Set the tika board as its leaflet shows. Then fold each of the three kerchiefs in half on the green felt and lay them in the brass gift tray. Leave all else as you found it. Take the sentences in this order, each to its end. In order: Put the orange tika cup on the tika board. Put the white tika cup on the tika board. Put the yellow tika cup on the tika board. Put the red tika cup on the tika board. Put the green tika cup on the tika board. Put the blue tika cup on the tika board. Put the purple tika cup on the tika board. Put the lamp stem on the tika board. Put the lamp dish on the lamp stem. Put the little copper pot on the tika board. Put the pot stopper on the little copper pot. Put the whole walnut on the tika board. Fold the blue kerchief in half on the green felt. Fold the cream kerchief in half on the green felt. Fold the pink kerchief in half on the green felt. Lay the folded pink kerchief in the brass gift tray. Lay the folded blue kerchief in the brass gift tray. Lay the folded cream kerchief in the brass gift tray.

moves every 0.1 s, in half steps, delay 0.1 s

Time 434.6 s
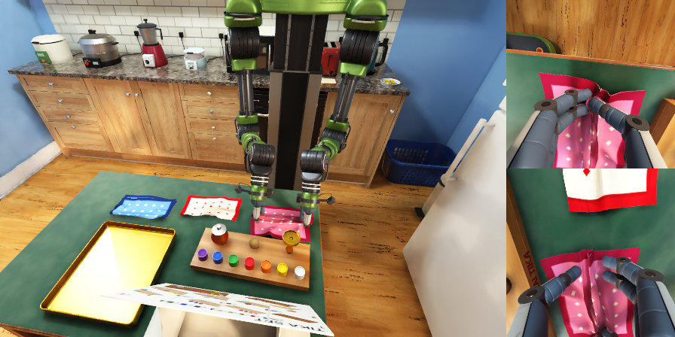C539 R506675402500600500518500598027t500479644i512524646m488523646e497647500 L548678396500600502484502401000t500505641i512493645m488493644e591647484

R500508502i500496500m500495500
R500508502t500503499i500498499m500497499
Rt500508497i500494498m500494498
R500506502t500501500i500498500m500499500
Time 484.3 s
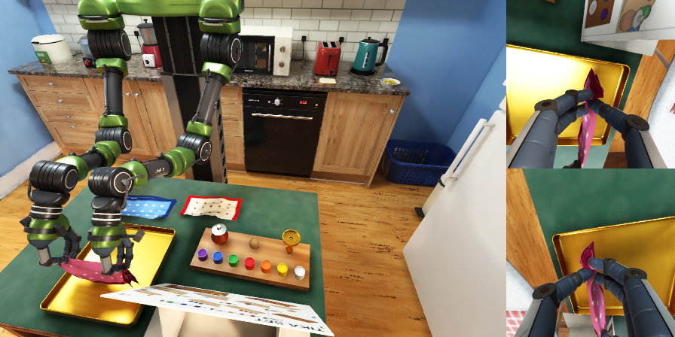C539 R373652346498599487523513597000t500496641i512506644m488507644e371625452 L412652339498599487491487401000t500505641i512494644m488493644e448625440

R503532518 L503532518
R504530524 L504530524t500483490
R505528528 L505528528500500500500
R505524530502500500500 L505526530502500500500
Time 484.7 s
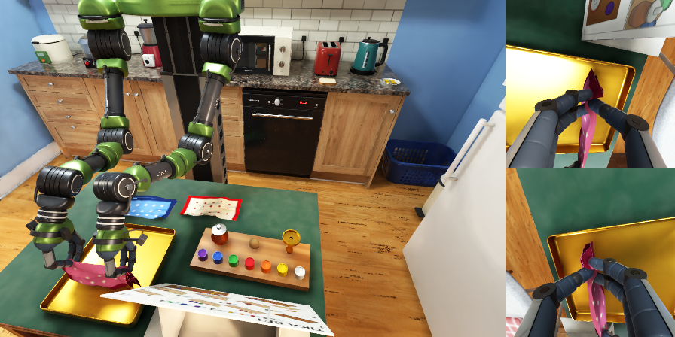C539 R373657347498599486523514596000t500496641i512506644m488507644e371627455 L412657341498599486491486401000t500505641i512494644m488494644e449628442

R505524532504500499500 L505524532506500499500
R504522534506500499500 L506520534
R504522536508500499500 L506520535508500499500
R506520535508500499500 L506520535508500499500
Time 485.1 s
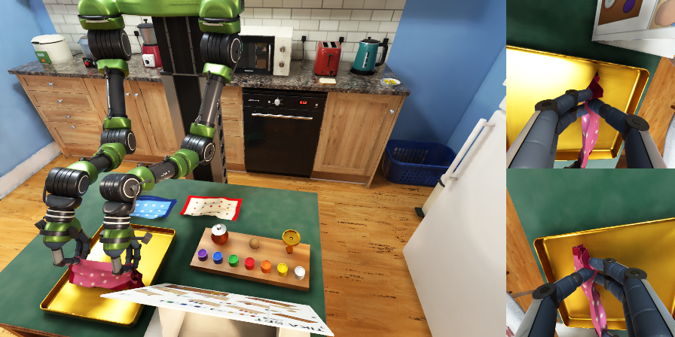C539 R374661352498599488523512597000t500496641i512506644m488507644e371630459 L413661345498599488491488401000t500505641i512494644m488494644e450631446

R506518535508500499500 L506520535508500499500
R506520535 L506520535506500499500
R506520535506500499500 L506518534506500499500
R506520534506500499500 L506520535506500499500
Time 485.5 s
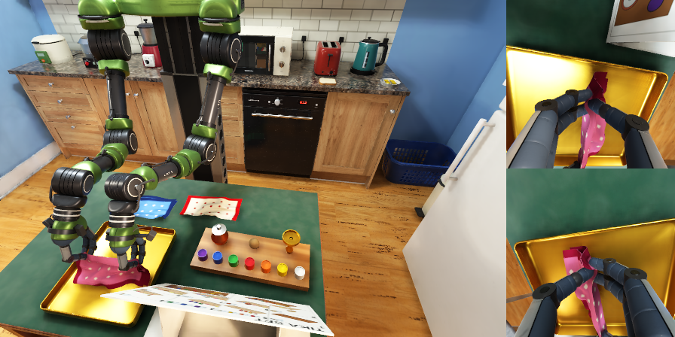C539 R374664357498600492523508597000t500496641i512506644m488507644e371633462 L414664350499600491491491401000t500505641i512494644m488494644e451633449

R506520535506500499500 L506518534506500499500
R506518534506500499500 L506520534506500499500
R506520535506500499500 L506520535506500499500
R506520535506500499500 L504520536506500499500
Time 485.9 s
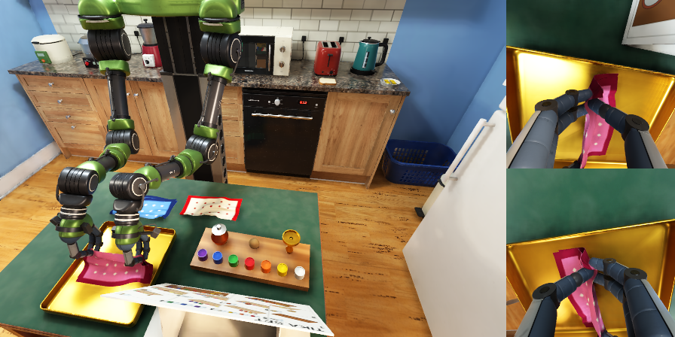C539 R375668363499600495523505597000t500496641i512506644m488507644e371635466 L415668356500600495491495401000t500505641i512494644m488494644e453635452

R506520535506500499500 L504518536506500499500
R506518534506500499500 L506520535506500499500
R504518534506500499500 L506518534
R506518534 L506518534504500499500
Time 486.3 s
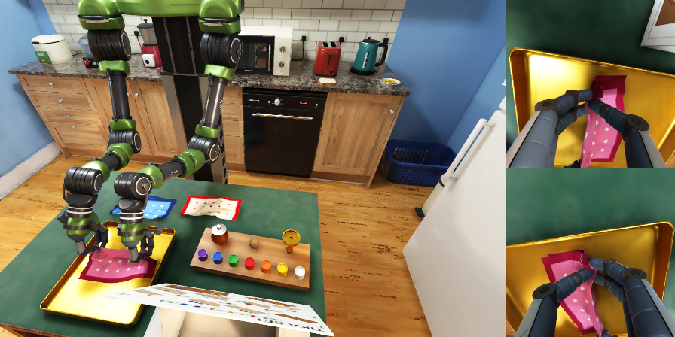C539 R376671367499600498523502597000t500496641i512506644m488507644e371637470 L416671361500600498491498400000t500505641i512494644m488494644e454637456

R506516534 L505518532
R505514530 L505514530
R502508524 L504510524
R501508518 L503506518
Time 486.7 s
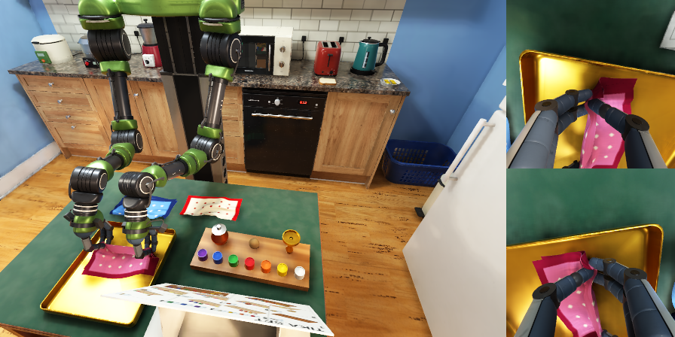C539 R377674373500600500523500597000t500496641i512506644m488507644e371639474 L417674366500600500491500400000t500505641i512494644m488494644e455640459

L502502510
hold
L501500504
hold
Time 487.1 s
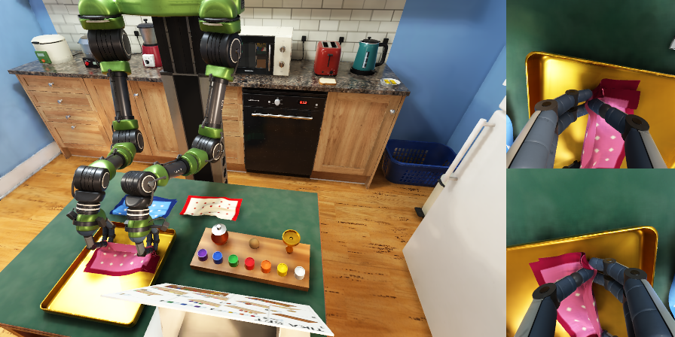C539 R377676375500600500523500597000t500496641i512506644m488507644e371640476 L417675368501600500491500400000t500505641i512494644m488494644e456640461

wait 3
R502498502
hold
hold
R503498506502500500500t500515491i500487494m500486493 L501500506502500500500t500485492i500513494m500513494
R504498510506500499500t500505498i500496498m500495498 L500500510504500499500t500495498i500505498m500505498
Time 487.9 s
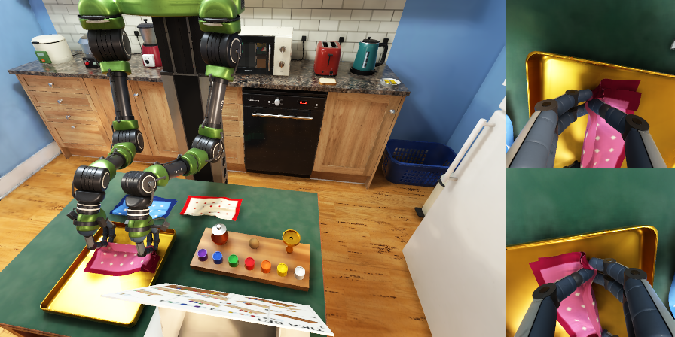C539 R377675375500600500523500597000t500496641i512506644m488507644e371640476 L417675369501600500491500400000t500505641i512494644m488494644e456641461

R504498511508500499500t500493503i500505502m500504501 L500498512508500499500t500507502i500495501m500495501
R504498511508500499500t500488504i500509502m500509502 L500498510508500499500t500512504i500491502m500491502
R502498510508500499500t500485504i500512502m500511502 L500496510508500501500t500515504i500488502m500488502
R502498510508500499500 L502496510508500501500t500509503i500492502m500492502
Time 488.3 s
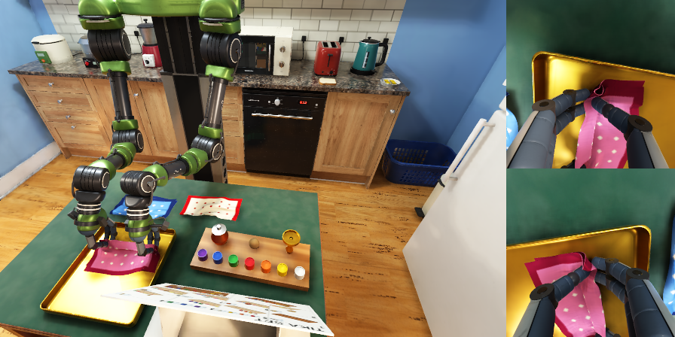C539 R378675376500600504523496597007t500488644i512512646m488512646e371640475 L417676370501600504491504400007t500512644i512489646m488488645e456640461

R502496510508500499500t500496501i500504501m500504501 L502496510510500498500i500496501m500497501
R502496512510500498500m500501500 L502496512510500498500
R502496514512500498500i500499500 L502496514510500498500t500499500
R503498516512500498500 L503496516510500498500
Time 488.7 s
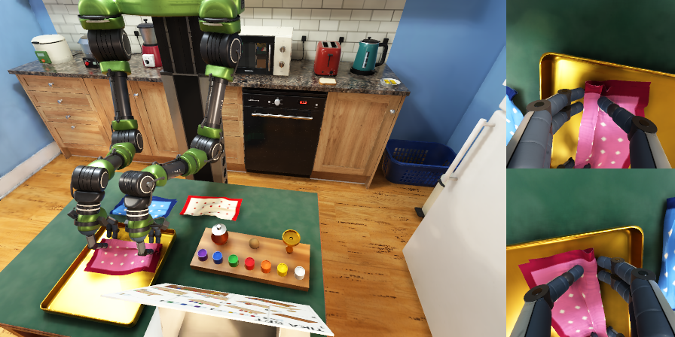C539 R378675378501600509523491597019t500481646i512518647m488517647e371639474 L417675372502600509491509401019t500519646i512483647m488483647e455640460

R503498516512500498500 L503498516512500498500
R503498516510500498500 L503498516512500498500
R503496516510500498500 L503498516512500498500
R503496516510500498500 L503498516512500498500
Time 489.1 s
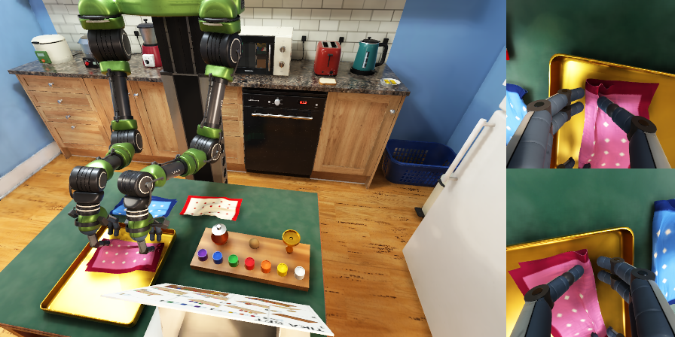C539 R379675380502599515523485596019t500481646i512517647m488517647e371639472 L417675374503599515491515402018t500518646i512483647m488483647e455639458

R503496516512500498500 L503496516512500498500
R503496516512500498500 L503496516510500498500
R502492514 L502492514
R502488514t500499499i500501500m500501500 L502488514504500499500t500501500i500499500m500499500
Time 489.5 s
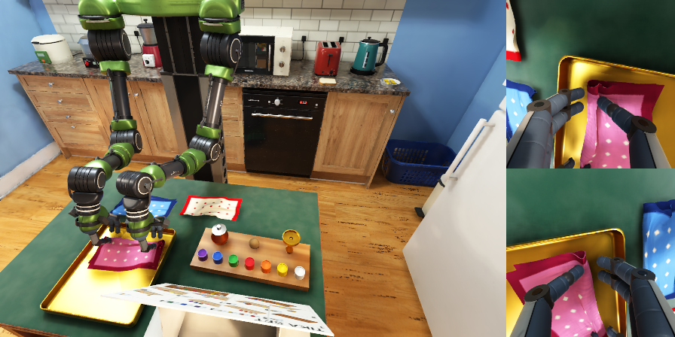C539 R379675383503598521522479595019t500481646i512517647m488517647e371638471 L418675376504598521491521403018t500518646i512483647m488483647e454638457

R502478514 L502478512
R502470512t500498500i500502500m500503500 L502468512500500500500t500503500i500497500m500497500
R502458514494500501500t500498500i500502500 L502458514494500501500
R503450516488500502500t500496500i500504500m500504500 L503448518488500502500t500503500i500497500m500497500
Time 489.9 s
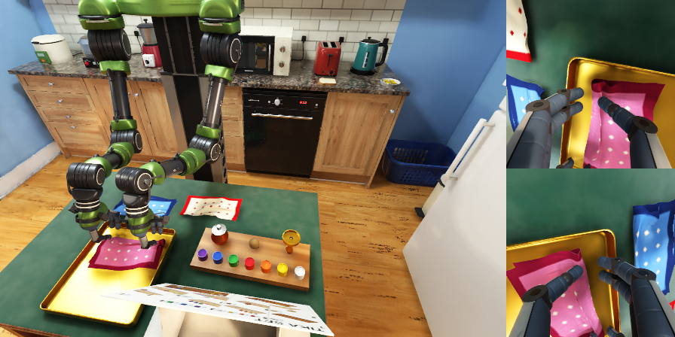C539 R379671384504597522522478595022t500480645i512519647m488519647e371638471 L418671378504598522491522403021t500520646i512481647m488482647e454638457

R500446526482500503500 L504446526482500503500t500503500i500497500m500496500
R500444535478500504500t500496500i500504500m500504500 L504446534478500504500i500497500
R500452545476500504500t500496500i500504500m500504500 L505454542476500504500t500504500i500496500m500496500
R498462547476500504500t500496500i500504500m500504500 L506462546476500504500
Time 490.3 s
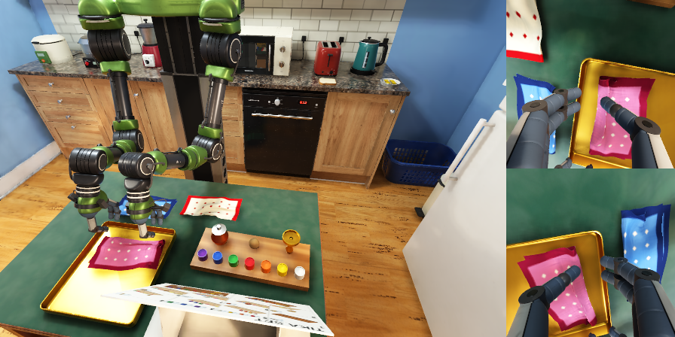C539 R379663388502599512523488597030t500476645i512523647m488523647e371640475 L419663382502599512491512401028t500523646i512478647m488478647e455640461

R497474543480500503500 L507472541480500503500t500504500i500497500m500497500
R496482537484500503500t500499500 L506482535484500503500
R496490523 L504490524
R498494513
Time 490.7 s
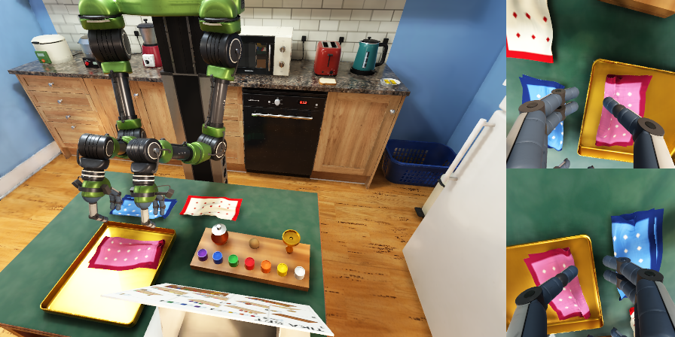C539 R379659394500600501523499597036t500473645i512526647m488526647e371644485 L420659388500600501491501400035t500527646i512475647m488475647e458644470

hold
L500498502
hold
hold
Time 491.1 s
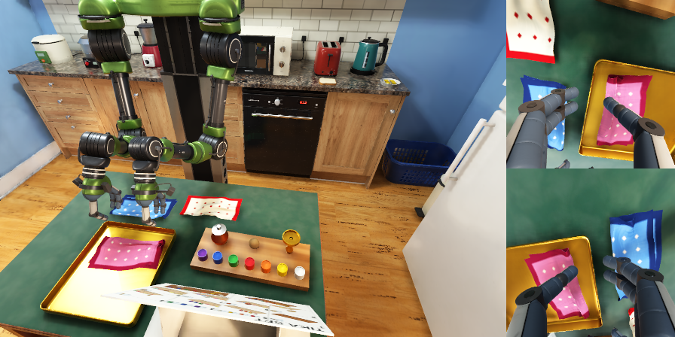C539 R379658395500600500523500597036t500473645i512526647m488526647e370645486 L420659388500600500491500400036t500528646i512474647m488474647e459645471

R495500507498500500500t500498500i500503500m500502500 L499498504
R492500514t500496500i500504500m500504500 L495500509t500499500
R486504527496500501500t500495500i500505500m500505500 L492502515
R484506537496502501500 L489504520
R481510544494502501500t500495500i500504500m500505500 L488504524
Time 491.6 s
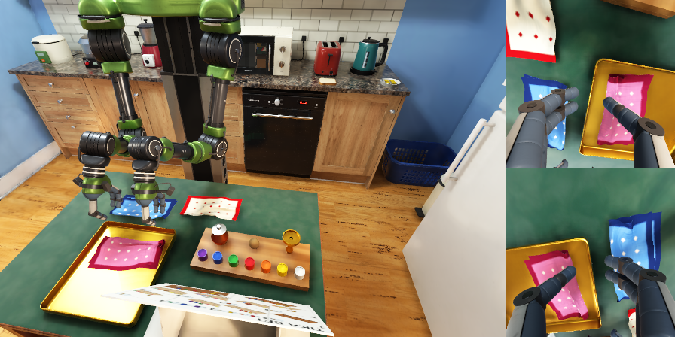C539 R378659396500600499523501597043t500470645i512529647m488529647e370645488 L419659389500600500491500400035t500527646i512474647m488474647e459645472

R480510548i500504500 L486504525500502500500m500501500
R480510548494502501500t500495500i500505500m500505500 L486504525
R480512548 L486504525500502500500i500501500
R482518550496502501500t500495500i500505500m500505500 L486508527500502500500
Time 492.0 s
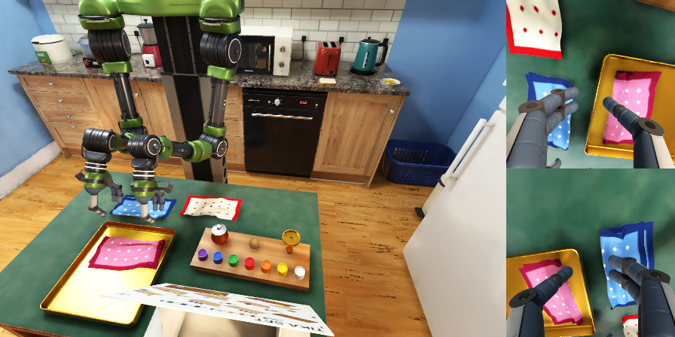C539 R374660403499600496524504597052t500465645i512534647m488534647e368648497 L417659393500600500490500400035t500527646i512474647m488475647e459646474

R484526549496504501500 L487510529t500499500
R486532549t500494500i500506500m500506500 L489512528500502500500
R488534547496504501500t500497500i500504500m500504500 L487510529i500501500m500501500
R492534536t500496500i500505500m500505500 L486510527500504500500
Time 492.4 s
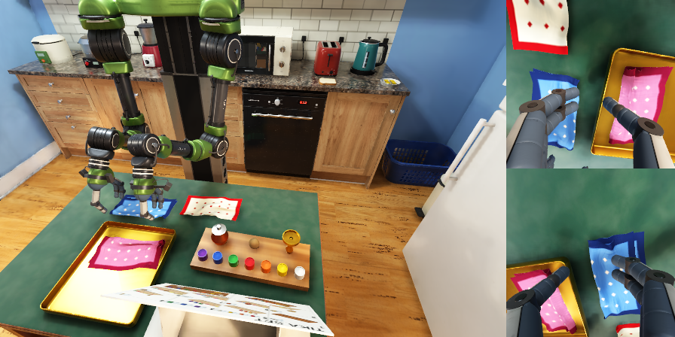C539 R372664411499600494525506597062t500460645i512539647m488539647e367649507 L415661397500600500489500401034t500526646i512475647m488475647e460646477

R495534527t500496500i500504500m500504500 L488510526t500499500
R497534517496500501500i500504500m500504500 L490512524
R498536514 L493514519500502500500
R500532510m500501500 L496514515
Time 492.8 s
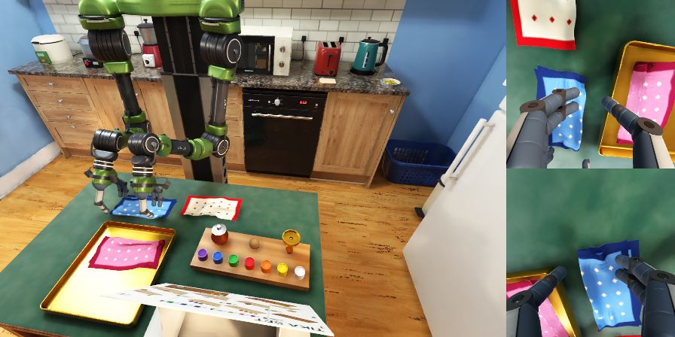C539 R370670416499600493526507596072t500455645i512544647m488544647e366650515 L413663401500600500488500401032t500525646i512476647m488476647e461647480

R501530506 L498514514500502500500t500499500i500501500m500501500
R500522502 L498514514
R500516502 L496514513500502500500
R500510502 L498512511
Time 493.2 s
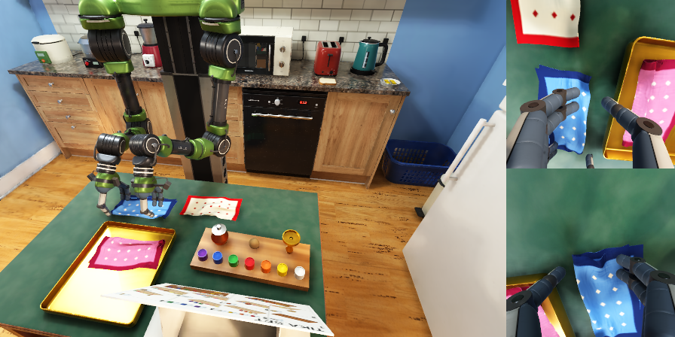C539 R370674417499600492526508596073t500454645i512545647m488545647e365650519 L412665403500600500487500401031t500525646i512476647m488476647e462648482

R500506502 L499510508
R501504506 L501508506
R502502512 L501508504
R503502516 L501508504
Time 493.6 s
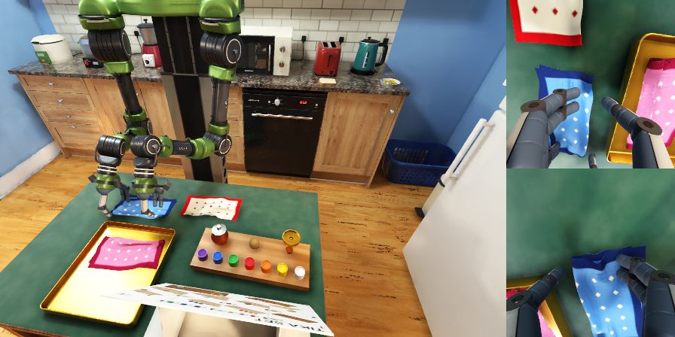C539 R370676417499600492526508596073t500454645i512545647m488545647e365650519 L412667404500600500486500401030t500524646i512477647m488477647e463648483

R503500518 L501508504i500501500m500501500
R503500518 L501508504
R503500518 L501508504
R503500518i500503500 L501508504
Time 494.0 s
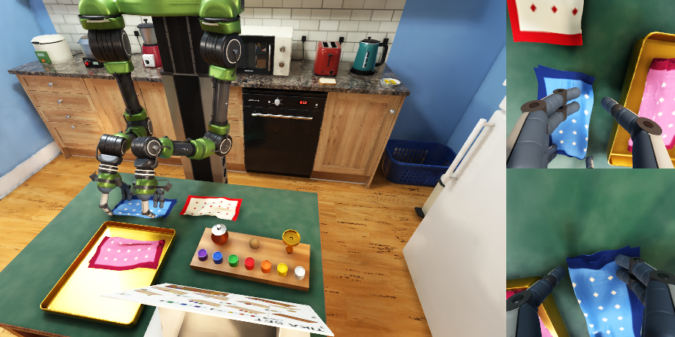C539 R371676419499600492526508596072t500454645i512543647m488545647e365650522 L412669405500600500486500401029t500524646i512477647m488477647e463648484

R503500518m500501500 L501508504t500499500
R503500518 L499508504
R503500516i500503500 L498508502
R502500512
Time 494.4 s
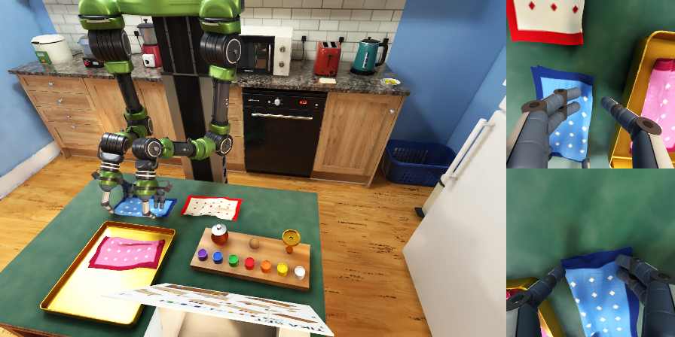C539 R371676421499600492526508596073t500454645i512544646m488545647e364649524 L412670405500600500486500401028t500523646i512478647m488478647e464648484

Ri500503500 L500502502
hold
hold
R502494502t500501500i500501500m500500499 L503500504
R502488500500500500500t500505500i500496500m500497500 L503502504
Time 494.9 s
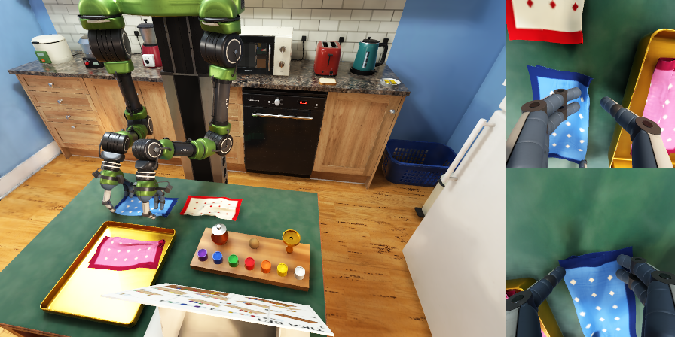C539 R371676423499600492526508596074t500454645i512546646m488545647e364649525 L412671405500600500486500401028t500523646i512478647m488478647e464648485

R502482498502500500500t500511499i500492500m500492500 L503502506
R501480496t500517498i500486499m500487499 L501502506
R501484492504500499500t500524495i500480497m500480497 L501504506
R500490490t500498501i500498500m500499500 L501504506
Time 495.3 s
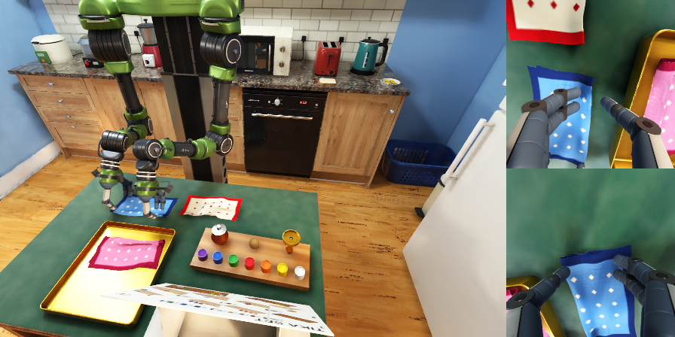C539 R371674422499600493526508596057t500464645i512539646m488538646e364650524 L412671406500600500486500401028t500523646i512478647m488478647e464648485

R500492486504498499500 L503504506
R500494486504498499500t500490503i500505502m500505502 L503504506
R499494484506498499500
R499494482t500503500i500496500m500496500 L501502506
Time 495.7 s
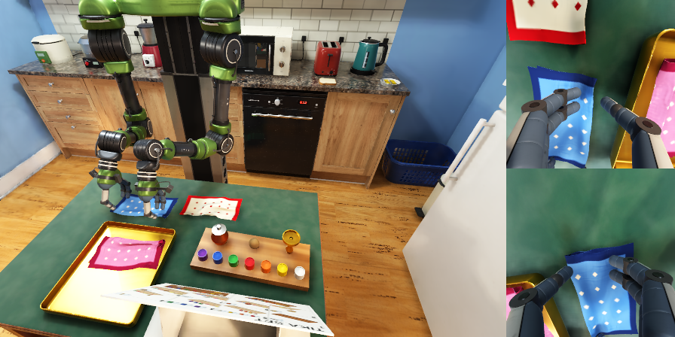C539 R371673420499600495526505597053t500465646i512535646m488535646e365650520 L412672406500600500486500401028t500523646i512478647m488478647e465649486

R499496484504498499500t500506499 L501502506
R499496484504498499500t500503500i500497500m500497500 L501504506
R499500484504498499500t500504500i500497500m500497500 L501506506
R499504484504498499500t500510498i500492499m500491499 L501508504
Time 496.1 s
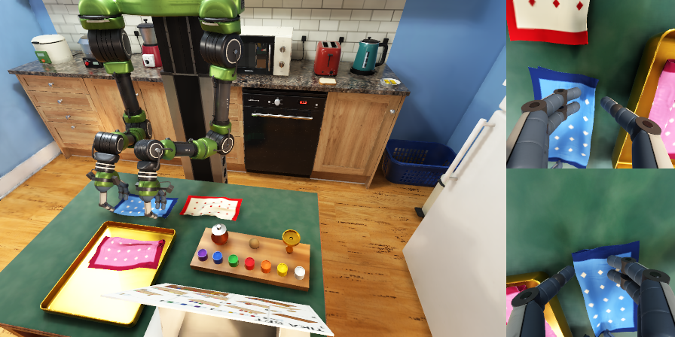C539 R371672417500600497525503597046t500469645i512532646m488531646e366650515 L412673407500600500486500401028t500523646i512478647m488478647e465649487

R499508484504498499500t500504500i500495500m500495500 L501510504
R499510484t500503500i500496500m500495500 L503510504502500500500
R500514486504498499500t500501500m500499500 L503512504
R500518490504498499500t500507498i500495499m500495499 L501512504
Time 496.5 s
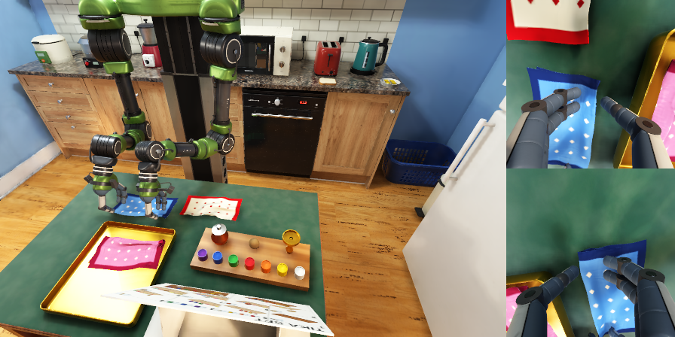C539 R371673415500600500524500597034t500474645i512526646m488525646e366650512 L412674407500600500486500401028t500523646i512478647m488478647e466649487

R501516494t500501500i500499500m500499500 L500510502502500500500
R500514498t500504499i500497499m500496499 L500508502
R500510500t500497502i500500501m500501501 L500506502502500500500
R500508502 L500506502
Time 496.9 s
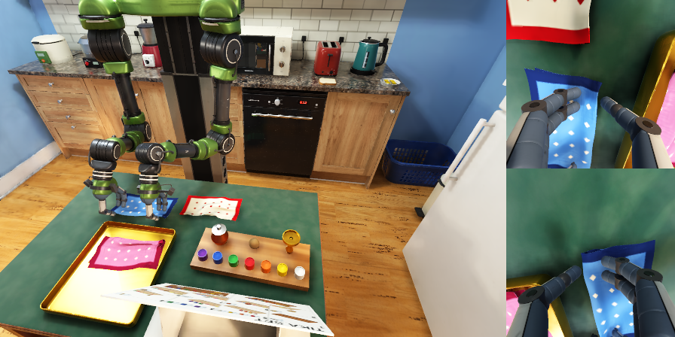C539 R371676413501600502523498597028t500478644i512523646m488523646e366650510 L412676408501600502486502401028t500523646i512478647m488478647e466649487

Rt500497501
hold
hold
Rt500502500i500499500m500498500 Lt500497499i500502500m500502500
Rt500507499i500495499m500495499 Lt500493498i500505499m500504499
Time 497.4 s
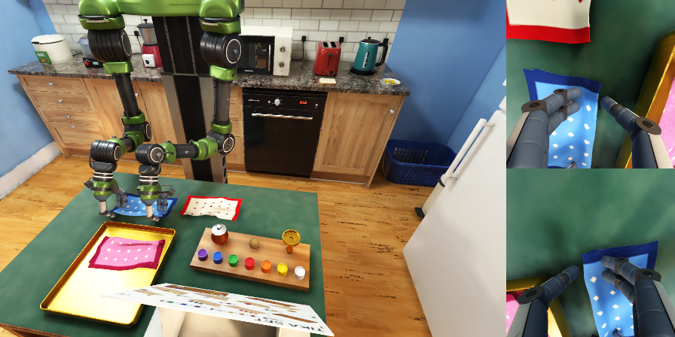C539 R371677413501600501523498597031t500475645i512523647m488523647e366650511 L412677408501600502486502401028t500523646i512478647m488478647e466649487

R502500502t500502500i500498500m500498500 Lt500490497i500507498m500507498
Rt500506498i500494498m500494498 Lt500501500i500501500m500501500
Rt500500501i500500501m500499500 Lt500501500i500501500m500500501
Rt500505499i500497499m500496499 L500498502t500497500i500503500m500503500
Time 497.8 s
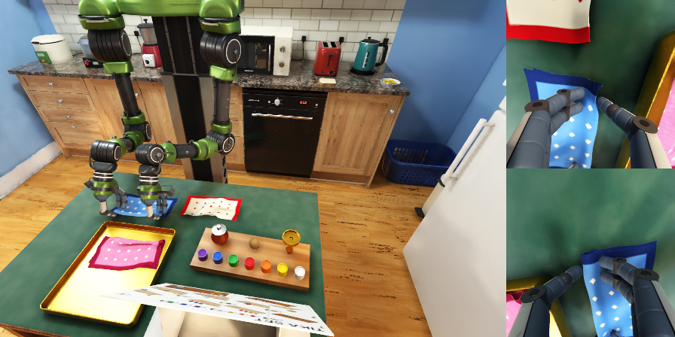C539 R371677413501600502523498597023t500480645i512520646m488520646e366650511 L412677408501600502486502401016t500516644i512483646m488483646e466649487

Rt500509497i500494498m500494498 Lt500491497i500507498m500507498
Rt500511496i500492498m500492498 Lt500491497i500507498
Rt500513495i500489497m500490497 L498498502t500490496i500508497m500508497
R503498504m500492498 Lt500494499i500505499
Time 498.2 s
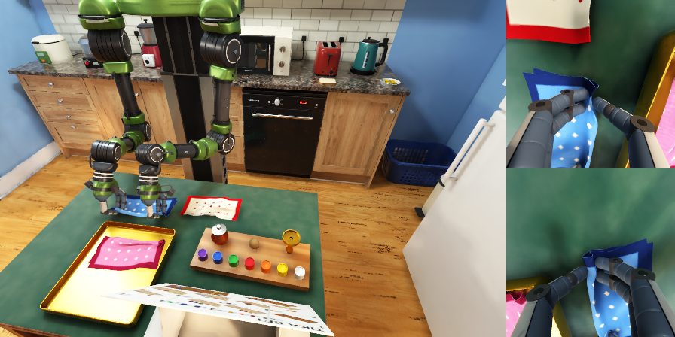C539 R371677413501600502523498597006t500490642i512513644m488513644e366650511 L412677408501600502486502401005t500510642i512488644m488488645e466649487

Rt500510496i500490497m500490497 L499500504t500492497i500507498m500507498
Rm500493498 Lm500506499
Rt500505499i500495499m500494499 Lt500496499m500504500
Rt500502500i500497500m500496500 Lt500498500i500502500m500502500
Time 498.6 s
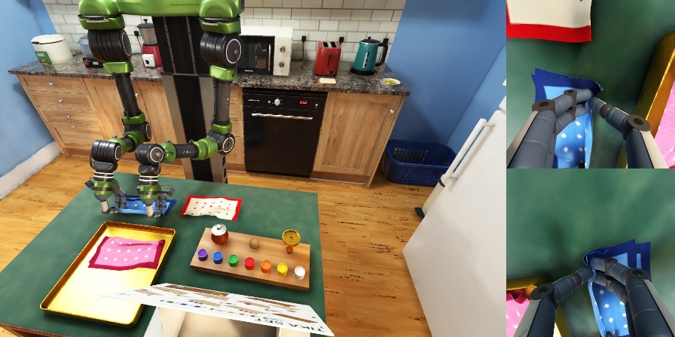C539 R371677413501600501523498597000t500495640i512508643m488508644e366650511 L412677408501600502486502401000t500505641i512492644m488492644e466649487

Rt500505498i500495498m500494498 Lt500495499i500505499m500505499
R503500504t500506498i500495498
Rt500513494i500489496m500489495 L498500502t500488494i500511496m500511496
Rt500516491i500486494m500486493 Lt500483490i500515493m500515493
Rt500516491m500485493 Lt500482490i500516493
Rt500517491i500486493m500485493 Lm500515493
R502500502
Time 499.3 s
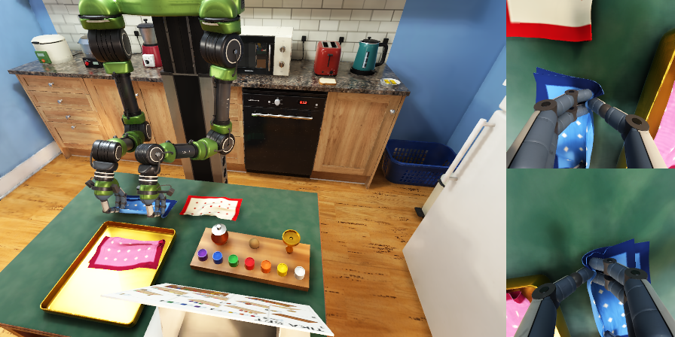C539 R371677414501600501523498597000t500496641i512507644m488507644e366650511 L412677408501600502486502401000t500504642i512493644m488493644e466649487

Rm500485493 L498500502
Ri500485493
hold
Rm500484493
Rt500517490
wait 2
R500494502 L500494502
R500488502 L500488502
R502480502 L500480502
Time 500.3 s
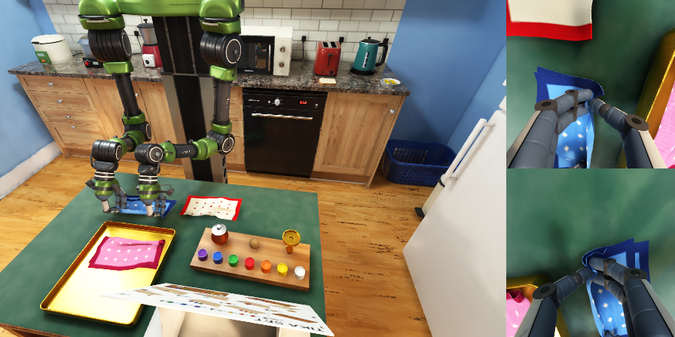C539 R372677414501600502523498597000t500496641i512507644m488507645e366650511 L411677408501600502486502401000t500504641i512494644m488493644e466649487

R502472502 L500472502
R502462502 L502462500
R502456502 L502454500
R504450501 L504450499498500500500
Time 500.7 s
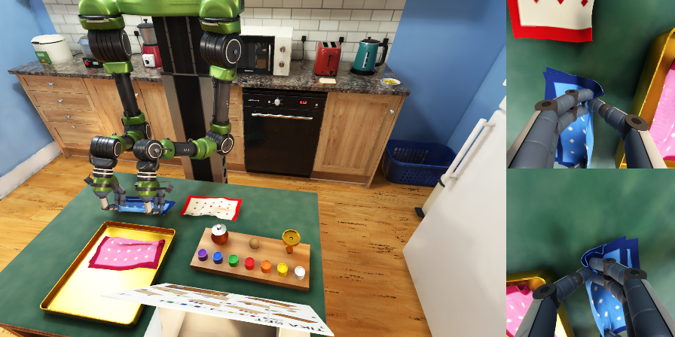C539 R372673414501600501523498597000t500496641i512506644m488506645e366650510 L411672408501600502486502401000t500504641i512494644m488493644e465649486

R504448499 L504448499
R506444497 L506446497
R507442495 L507442493498500500500
R510440490498500500500 L508440488498498500500
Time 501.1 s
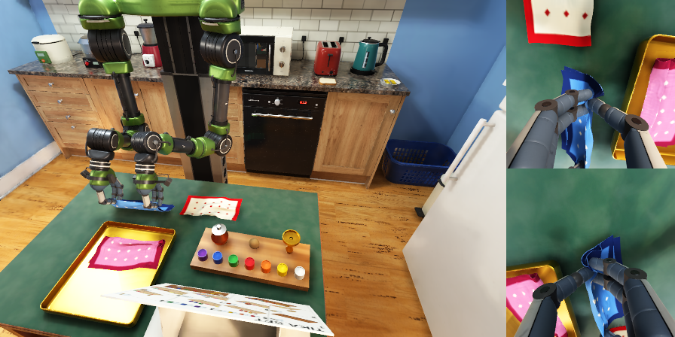C539 R372664413501600501523499597000t500496641i512506644m488506645e367649506 L412664408500600501486501401000t500504641i512494644m488493644e463648484

R512438486 L511440484
R513440484 L513442482498498500500
R513444480 L514444477498498500500
R515448471 L513448469
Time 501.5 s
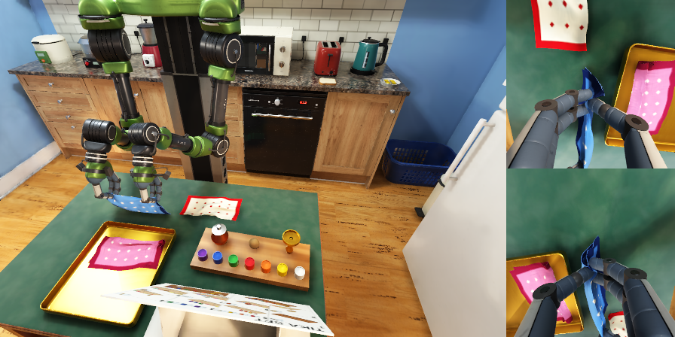C539 R374655411500600500523500597000t500496641i512506644m488506645e368648499 L414655405500600500487500401000t500504641i512494644m488493644e460647480

R516450463 L516450461500496500500
R514458453 L516458451
R515464447 L515466447
R515474443498500500500 L515474443
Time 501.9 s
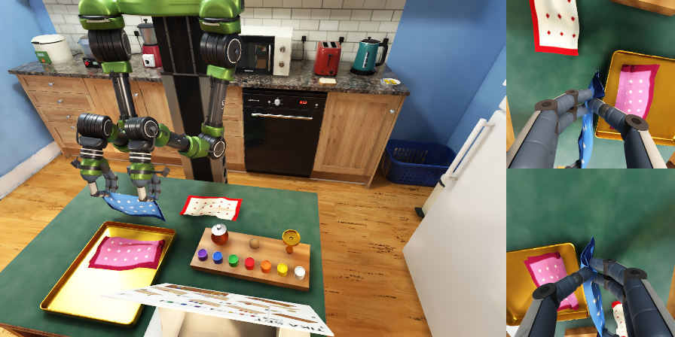C539 R376648405500600501523499597000t500496641i512506644m488506645e370646489 L416648398500600500489500401000t500504641i512494644m488493644e457645473

R514482439 L512482439498498500500
R510490437496500501500 L512488437
R507492436 L507492436496500501500
R503496437496500501500 L503494435496500501500
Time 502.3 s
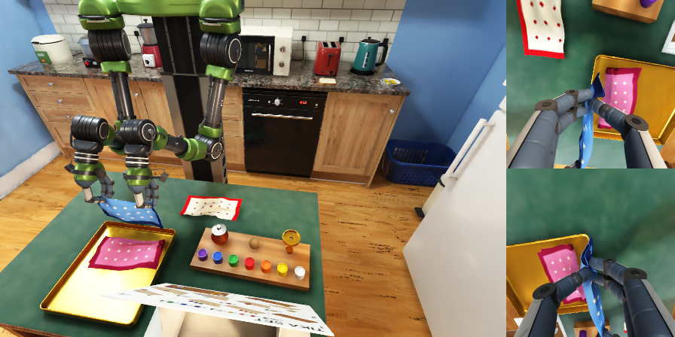C539 R378645394500600500523500597000t500496641i512506644m488506645e371642480 L418645388500600500490500401000t500504641i512494644m488493644e455642466

R497496436 L497496438496500501500
R493498436496500501500 L495498436
R491498437 L492498439496500501500
R489498437496500501500 L491498437
